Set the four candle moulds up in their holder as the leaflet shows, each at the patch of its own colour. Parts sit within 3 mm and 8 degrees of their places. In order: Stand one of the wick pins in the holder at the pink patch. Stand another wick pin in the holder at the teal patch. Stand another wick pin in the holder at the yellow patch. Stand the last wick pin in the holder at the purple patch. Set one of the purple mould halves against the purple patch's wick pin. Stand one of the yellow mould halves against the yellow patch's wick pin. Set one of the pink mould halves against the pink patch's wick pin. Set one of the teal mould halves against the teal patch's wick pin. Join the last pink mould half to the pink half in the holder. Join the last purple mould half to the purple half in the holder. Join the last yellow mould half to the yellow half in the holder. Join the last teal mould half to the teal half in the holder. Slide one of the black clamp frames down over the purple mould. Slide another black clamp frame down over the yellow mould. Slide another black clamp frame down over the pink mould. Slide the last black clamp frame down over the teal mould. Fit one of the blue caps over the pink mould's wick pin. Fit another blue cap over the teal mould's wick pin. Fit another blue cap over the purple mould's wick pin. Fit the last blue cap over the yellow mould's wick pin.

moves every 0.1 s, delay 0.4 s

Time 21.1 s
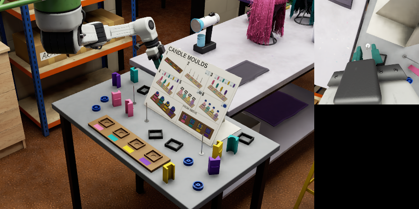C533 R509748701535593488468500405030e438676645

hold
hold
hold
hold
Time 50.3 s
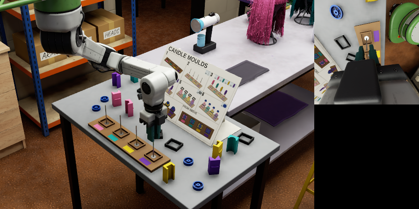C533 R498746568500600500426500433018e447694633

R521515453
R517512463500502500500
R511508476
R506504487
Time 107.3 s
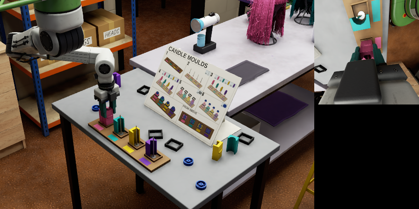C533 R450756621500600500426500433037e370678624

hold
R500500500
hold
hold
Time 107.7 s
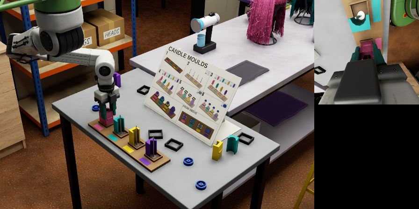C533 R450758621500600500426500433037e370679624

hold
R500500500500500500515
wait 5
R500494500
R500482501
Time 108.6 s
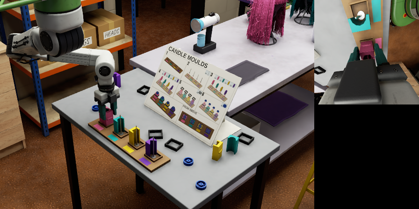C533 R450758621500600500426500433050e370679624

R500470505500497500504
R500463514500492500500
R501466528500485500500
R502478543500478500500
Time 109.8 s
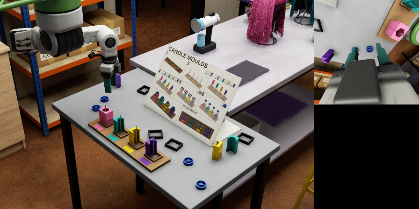C533 R451743655500600499479499402056e373675628

R503507564501467500500e537495520
R502507558501470500500
R501505547501476501500
R501504531501484501500
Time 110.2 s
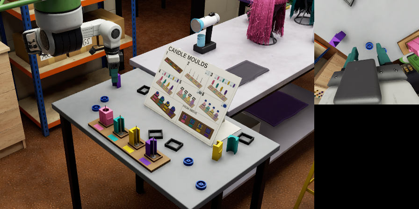C533 R452746683500600499529499404056e384677634

R501502518502491500500
R500501509502495500500
hold
R501500501
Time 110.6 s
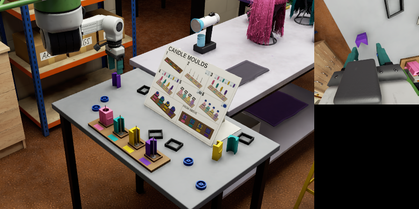C533 R453749705500600498564499423056e400675642

hold
hold
hold
hold
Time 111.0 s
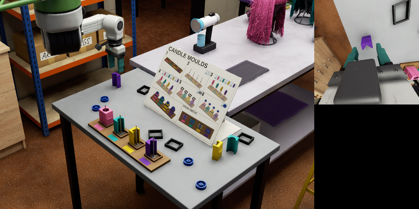C533 R453749709500600500569500427056e404675644

R499508500500499500500
R499517500500498500500
R500524500500498500500
R500523500500499500460
R500518499500500500460
R500511499500500500460
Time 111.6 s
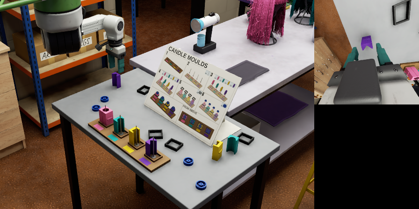C533 R453750709500600500569500427056e404675644

R500505500500500500460
R500502500500500500460
R500500500500500500490
R500500500500500500490
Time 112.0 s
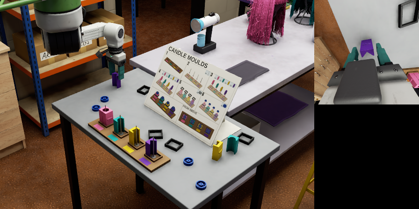C533 R453759709500600500570500429053e408679643

R499500500500500500490
hold
hold
hold
hold
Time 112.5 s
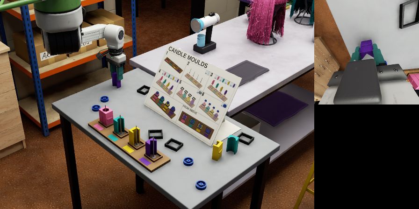C533 R453761709500600500570500429037e408680643

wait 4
R501488497500501500500
R502477493500502500500e485490501
R506474482500506500500
R511480467500511500500
R516485452500515500500
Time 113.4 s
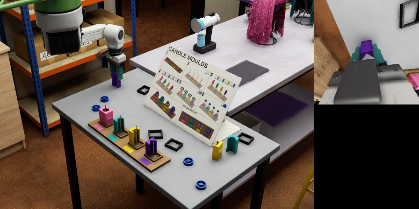C533 R453760708500600500570500429037e408680642

R519486443499518500500
R521487439499520500500e481502491
R521488437499520500500e486500494
R520488437499520500500e490500496
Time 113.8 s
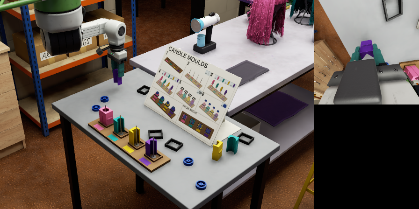C533 R456751699500600501561501421037e400678641

R521488437499520500500
R521487437499520500500
R522487437499520500500
R522487437499520500500
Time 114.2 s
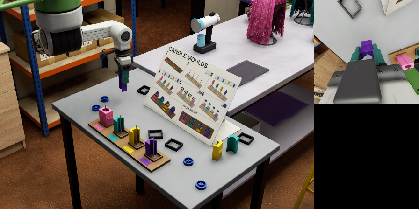C533 R465746673500600501537501407037e391679637

R521488437499521500500e518498508
R521488438499521500500
R521487438499520500500
R521487437500520500500
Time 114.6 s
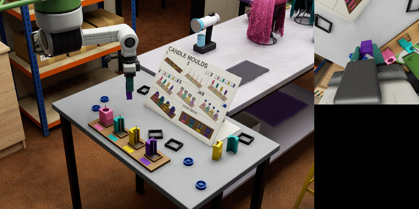C533 R473741648500600501509501400037e390680637

R521488438500520500500
R521488438500520500500
R521487438499519500500e561490511
R520487438499520500500e569486508
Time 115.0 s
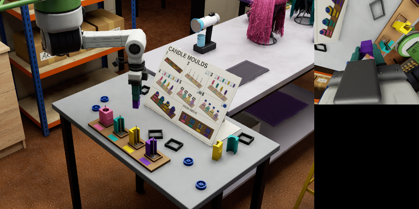C533 R482735622500600500480500402037e400680640

R520488439500520500500e573491500
R520490440500519500500e576488495
R519492444500518500500e573488488
R515500455499515500500e555498483
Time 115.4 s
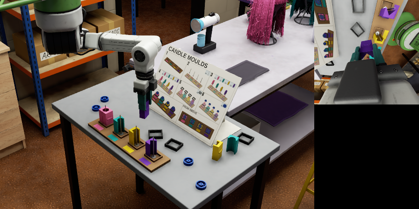C533 R491730596500600500453500412037e421680644

R511511467499510500500
R506529482499505500500
R503543492
R501549498500501500500
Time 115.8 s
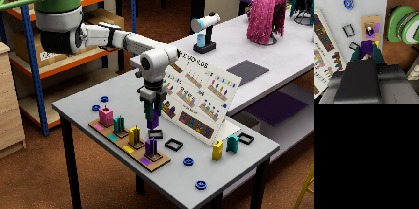C533 R499727572500600501431501428037e453675642

R500546500
R499534500
R499520500500500499500
R500509500
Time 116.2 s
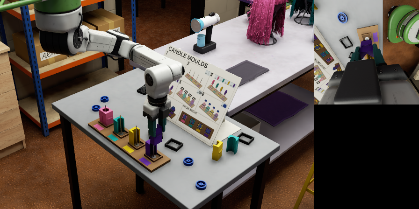C533 R501740565499600500426499433037e460681636

hold
R500501500
hold
hold
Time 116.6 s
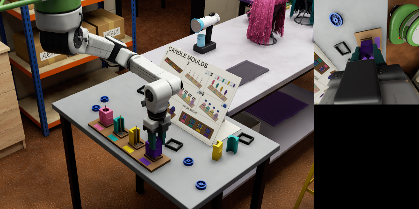C533 R501753565500600500425500433037e457687634

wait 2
R499500500
R498501502
R498503502
R499504501
R499505500
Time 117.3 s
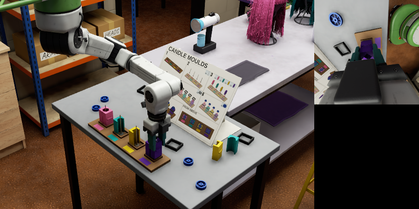C533 R501754565500600500425500433037e456688634

R500505500
R500505500
R500505500
hold
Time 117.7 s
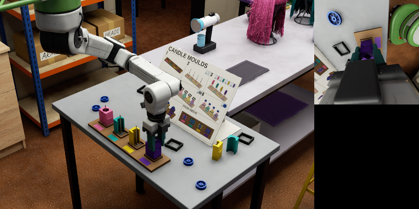C533 R501755565500600500425500433037e456688634

R500501500
hold
hold
R500501500500500500515
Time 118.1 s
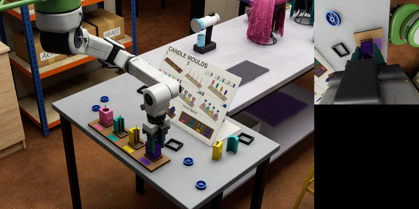C533 R501757565500600500425500433037e455689634

hold
hold
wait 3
R500492500e504493502
R501479500e506489504
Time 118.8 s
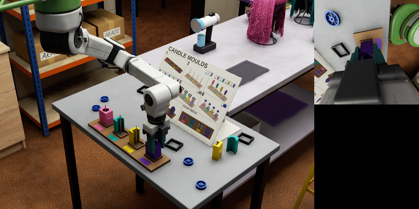C533 R501758565500600500425500433044e455689634

R508472500500499500504
R517475501500498500500
R532484502500496500500
R548493503500494500500
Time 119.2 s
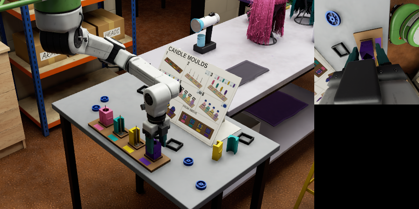C533 R501756565500600500425500433052e455688634

R559500504500493500500
R563502505500492500500
R565503504500492500500e537493479
R566503504500492499500e538491476
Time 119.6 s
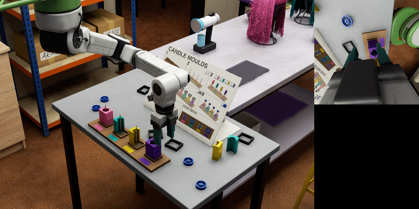C533 R510747566500600500428500430056e461684634

R563502504500492499500e536491475
R556502504500493499500
R543502503500495499500
R528501503501496499500
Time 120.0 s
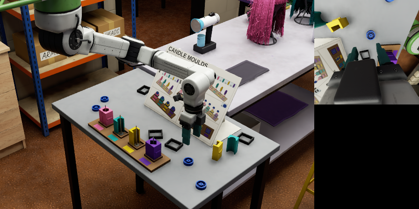C533 R537748568499600500437499423056e476683626

R515500502
R507500501
R503501500500500499500
hold
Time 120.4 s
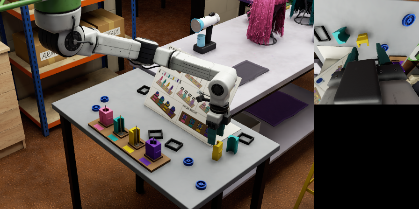C533 R558749569499600499444499417056e489680616

hold
hold
hold
hold
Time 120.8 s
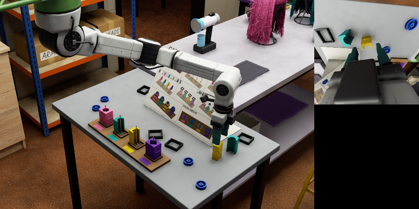C533 R561749569500600500445500417056e492679613

R499508500
R499517501
R500523500
R500523500500500500460
R499518500500500500460
R500511500500500500460
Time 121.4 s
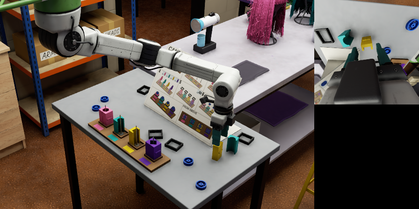C533 R561751570500600500445500417056e491680613

R500505499
R500502499
R500500500500500499460
R500499500500500500460
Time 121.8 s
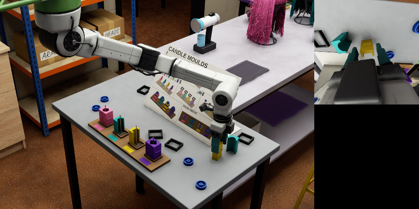C533 R561760570500600500445500417056e491684611

R500499500500500500490
R500499500500500500490
R500500500500500500490
hold
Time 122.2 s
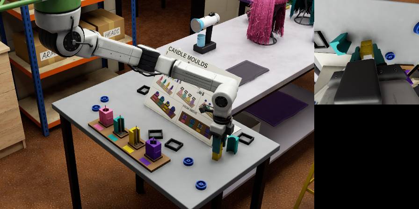C533 R561761570500600500445500417038e490685610

hold
hold
hold
hold
hold
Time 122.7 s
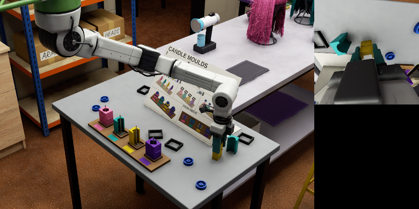C533 R561761570500600500445500417037e490685610

hold
R497487500e500492507
R493475501500501500500
R480471504500502500500
R466476507500503500500
R452478509500505501500
R444478510500506501500e462497535
R439478511500506501500e459495534
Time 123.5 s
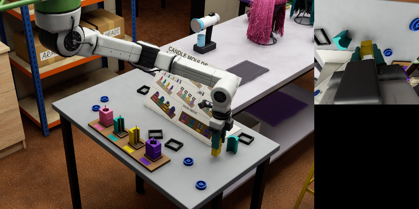C533 R559754570500600500444500417037e490682613

R438478511500505501500e458494532
R438479511500505501500e457494529
R438479511500506501500e456493526
R438479511500506501500e454490524
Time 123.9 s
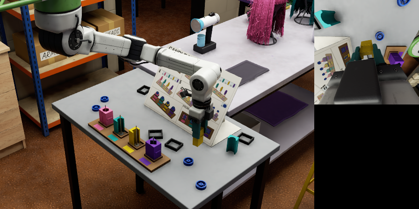C533 R538745574501600500438501421037e478681626

R439479511500506501500
R443480510500506501500
R449484508500505501500
R460494506500504501500
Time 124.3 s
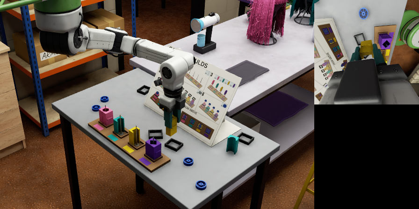C533 R513736578501600500432501426037e459679638

R473507505
R486525503
R494539501
R498546500
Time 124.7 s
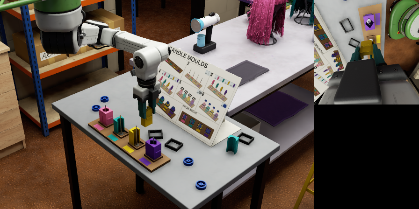C533 R490729582501600500427501432037e440674646

R500545500500501500500
R500534500
R500520500
R500508500
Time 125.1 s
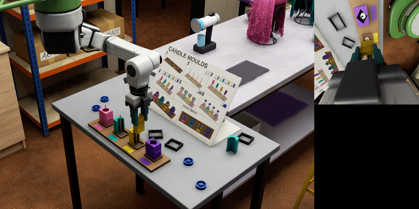C533 R485741583500600500426500433037e431677645

R500503500
hold
hold
R500500500
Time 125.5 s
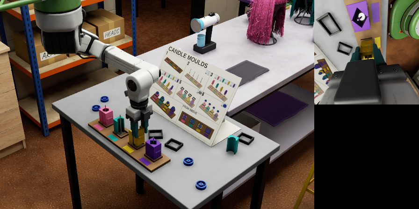C533 R485753583500600500426500433037e428683643

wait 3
R499500500
R498501502
R498503502
R499504501
R500505500
